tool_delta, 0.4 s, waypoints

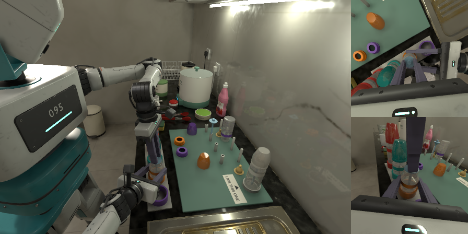R -60 531 490, 32 37 87, 94 1 -34, 54. L -62 466 490, 12 99 -3, -22 0 -98, 26. Base. Camera 589, 1 51 86, 100 -3 0

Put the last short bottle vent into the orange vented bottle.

R499500501500500500490 L513496476499502502503 B500500500
